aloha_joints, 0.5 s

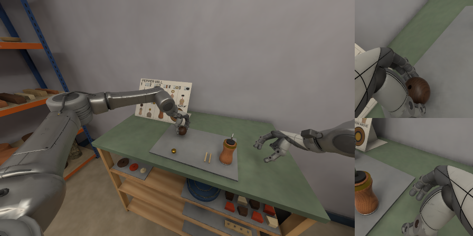R joints 54 79 -43 110 -93 53 -134, 580 -210 96, -5 45 -89, 99 12 0, 56, tips 13 15 134, 26 87 136, 7 86 135, -11 44 71. L joints 82 61 -74 89 -98 53 -155, 696 161 54, 0 0 -100, -90 43 0, 50, tips 13 -17 134, 25 -83 135, 7 -84 135, -11 -45 61. Torso joints 598. Base. Head 17 30. Camera 143 26 462, 83 25 -50, 28 -96 0
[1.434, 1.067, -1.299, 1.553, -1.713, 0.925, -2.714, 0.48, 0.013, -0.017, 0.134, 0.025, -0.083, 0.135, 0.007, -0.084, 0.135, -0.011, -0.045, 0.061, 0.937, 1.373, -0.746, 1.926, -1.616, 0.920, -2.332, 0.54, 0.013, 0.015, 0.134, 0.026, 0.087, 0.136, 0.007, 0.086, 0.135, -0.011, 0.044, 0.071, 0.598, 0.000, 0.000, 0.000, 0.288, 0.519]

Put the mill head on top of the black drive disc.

[1.616, 0.979, -1.302, 1.658, -1.733, 1.074, -2.469, 0.34, 0.013, -0.032, 0.132, 0.025, -0.076, 0.135, 0.007, -0.077, 0.133, -0.011, -0.046, 0.060, 0.938, 1.373, -0.745, 1.925, -1.615, 0.921, -2.332, 0.54, 0.012, 0.014, 0.134, 0.026, 0.087, 0.136, 0.007, 0.086, 0.135, -0.011, 0.044, 0.071, 0.597, 0.000, 0.000, 0.000, 0.288, 0.519]
